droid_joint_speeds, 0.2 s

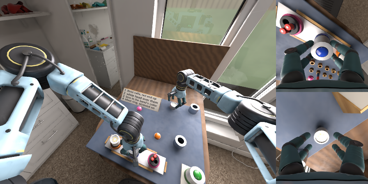R joints 80 22 -90 52 85 -82 -5, 609 -190 68, 0 0 -100, 82 57 0, 57, tips 19 -36 131, 19 37 131, -19 37 131, -19 -37 131. L joints 112 20 -122 132 -90 58 -148, 281 51 85, 0 0 -100, -28 96 0, 40, tips 19 28 131, 19 -28 131, -19 -27 131, -19 28 131. Torso joints 711. Base. Camera 136 10 595, 71 9 -69, 13 -99 0

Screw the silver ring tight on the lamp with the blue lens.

[0.00, 0.00, 0.00, -0.01, 0.00, 0.00, 0.00, 0.49, 0.000, 0.000, 0.000, 0.000, 0.000, 0.000, 0.000, 0.000, 0.000, 0.000, 0.000, 0.000, -0.01, -0.03, 0.02, -0.03, 0.04, 0.04, 0.87, 0.61, 0.002, 0.032, 0.003, 0.000, -0.035, 0.005, 0.000, -0.039, 0.005, 0.000, 0.038, 0.008, 0.000, 0.000, 0.000, 0.00]
